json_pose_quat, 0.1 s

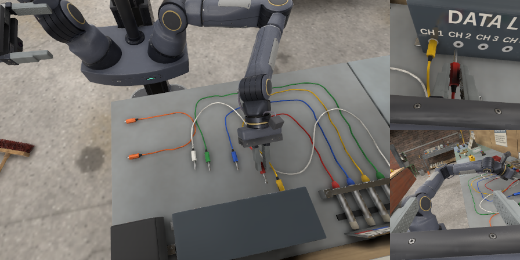R 319 -101 1195, -7 100 -7, 97 5 -22, 110. L 627 406 938, 80 7 -59, 9 -100 0, 13. Camera 737 206 1495, -40 3 -91, 11 99 -2
{"right": {"position": [0.319, -0.101, 1.195], "rotation": [0.546, -0.555, -0.476, -0.408], "gripper": 0.110}, "left": {"position": [0.627, 0.406, 0.938], "rotation": [0.018, -0.891, -0.040, -0.453], "gripper": 0.013}}

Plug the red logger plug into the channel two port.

{"right": {"position": [0.318, -0.101, 1.195], "rotation": [0.546, -0.555, -0.477, -0.408]}, "left": {"position": [0.643, 0.404, 0.922], "rotation": [0.016, -0.890, -0.037, -0.454], "gripper": 0.000}}
